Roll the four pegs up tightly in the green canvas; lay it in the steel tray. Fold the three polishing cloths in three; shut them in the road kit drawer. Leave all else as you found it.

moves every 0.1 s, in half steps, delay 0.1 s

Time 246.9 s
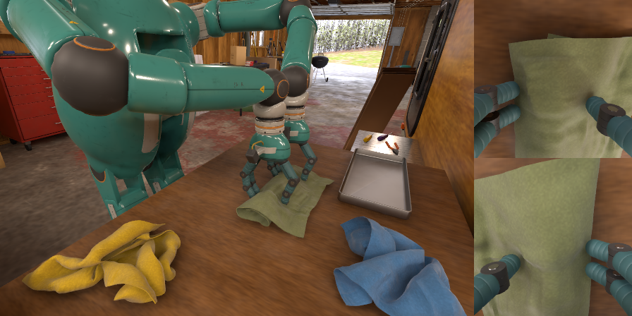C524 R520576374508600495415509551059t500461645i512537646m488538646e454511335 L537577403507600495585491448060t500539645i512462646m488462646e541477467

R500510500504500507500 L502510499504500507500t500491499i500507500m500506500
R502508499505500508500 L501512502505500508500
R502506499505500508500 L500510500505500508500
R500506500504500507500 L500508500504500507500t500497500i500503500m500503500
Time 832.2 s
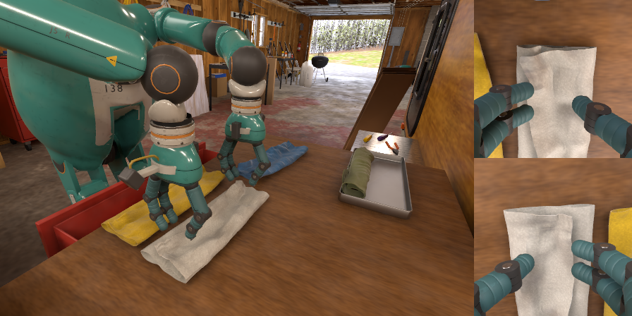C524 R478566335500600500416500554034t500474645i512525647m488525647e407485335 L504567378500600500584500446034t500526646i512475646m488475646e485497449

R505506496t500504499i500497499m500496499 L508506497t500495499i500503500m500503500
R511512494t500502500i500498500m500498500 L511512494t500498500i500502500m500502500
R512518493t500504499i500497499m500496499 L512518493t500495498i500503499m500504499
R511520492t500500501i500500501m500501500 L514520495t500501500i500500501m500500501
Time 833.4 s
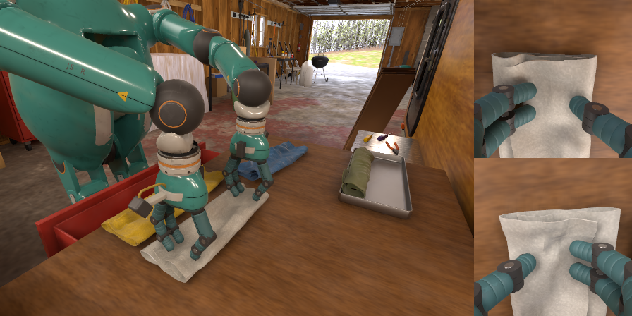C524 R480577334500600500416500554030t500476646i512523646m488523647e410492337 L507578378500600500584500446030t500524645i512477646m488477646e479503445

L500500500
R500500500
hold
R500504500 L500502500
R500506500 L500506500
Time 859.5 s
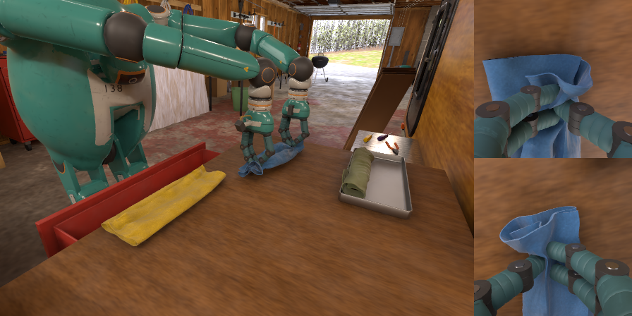C524 R514573412500600500424500565000t500485645i512501646m488503646e444498393 L547574452500600500576500436000t500509642i512500645m488499642e507494511

hold
hold
hold
hold
R500504500
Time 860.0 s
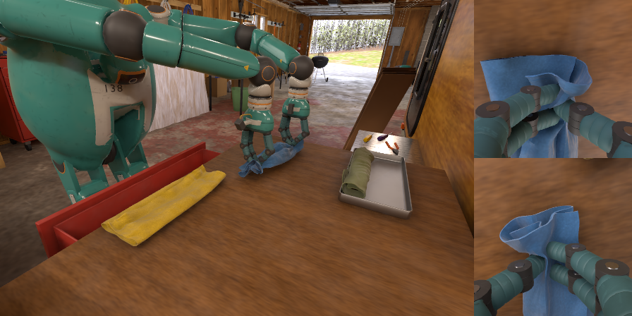C524 R514572412500600500424500565000t500485645i512501646m488503646e444498393 L547573452500600500576500436000t500509642i512500645m488499642e507493511

R500506500
hold
hold
hold
R500506500 L501508502
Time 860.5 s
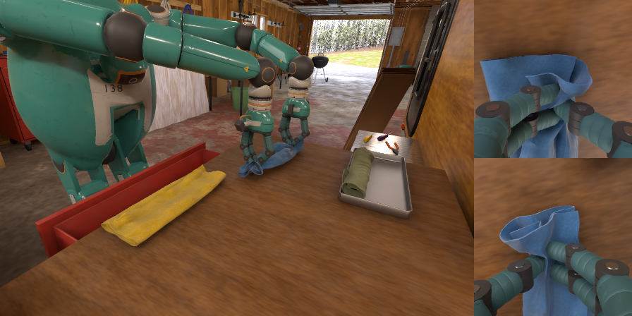C524 R514572412500600500424499565000t500485645i512501646m488503646e444498393 L547573452500600500576500436000t500509642i512500645m488499642e507493511

R500512500 L501514502
R503518500 L503520500
R503520500 L503520500
R501518502 L503518500
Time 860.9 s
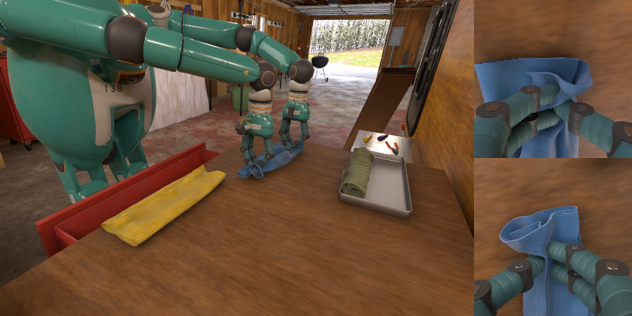C524 R515575412500600501424499565000t500485645i512501646m488503646e444500395 L547576452500600500576500436000t500509642i512500645m488499642e507495511

R503514500 L503514500
L501508502
hold
hold
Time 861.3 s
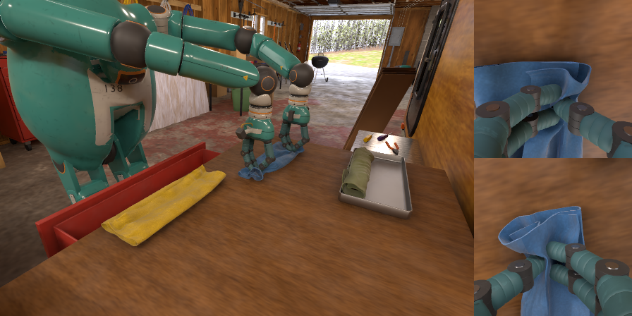C524 R515577413500600501424499565000t500485645i512501646m488503646e444502399 L547578452499600500576500436000t500509642i512500645m488499642e507496510

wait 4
R500500500
hold
hold
hold
L500502500
L500504500
hold
L500504500
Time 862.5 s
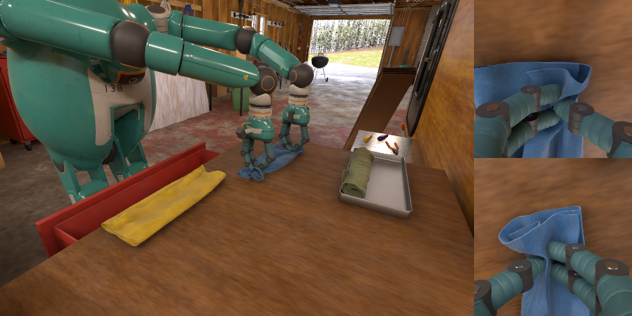C524 R515577413500600500424499565000t500485645i512501646m488503646e444502399 L547579452500600500576500436000t500509642i512500645m488499642e507496510

hold
L500504500
hold
Lt500480489
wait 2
Lt500483490i500516491m500509495
Lt500496497i500500497m500496500
R502500499 Lt500511502i500482501m500481503
Lt500517504i500477502m500477504
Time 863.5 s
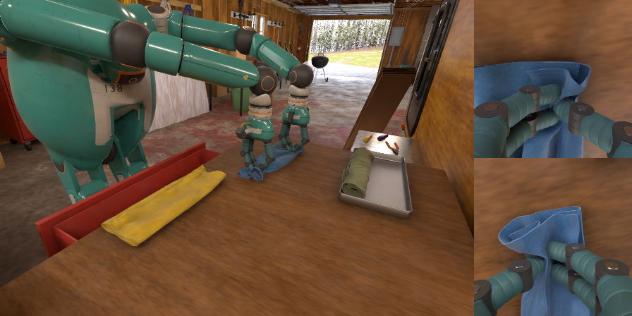C524 R515577413500600500424499565000t500485645i512501646m488503646e444502399 L547579452500600500576500436000t500509642i512499644m488498642e507497510

Lt500519505i500475503m500477504
Lt500512502i500482502m500487502
Lt500504500i500487501m500492501
L500504500m500495501
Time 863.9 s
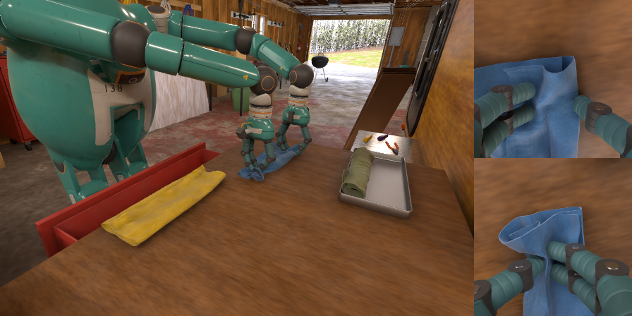C524 R515577412500600500424499565000t500485645i512501646m488503646e444502399 L547579452500600500577500436036t500528646i512475646m488475646e507497510

Lt500498499i500496500m500498500
Lt500494499i500504500m500504500
Lt500489497i500510498m500509498
Lt500484495i500514497m500514497
Lt500488496i500511498m500511497
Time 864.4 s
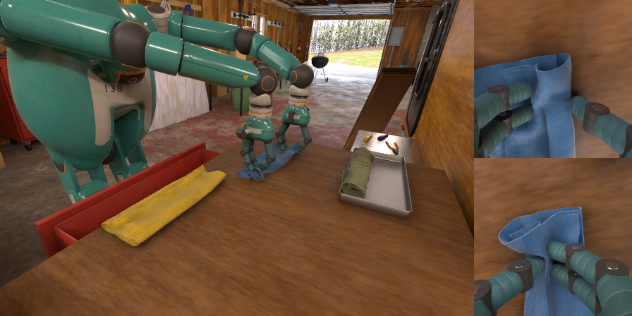C524 R515577412500600500424499565000t500485645i512501646m488503646e444502399 L547579452499600500576501436029t500522644i512475646m488476646e507497509

Lt500496500i500505500m500505500
Lt500501502
Lt500503502i500499501m500500501
Lt500503502i500499501
Lm500499501
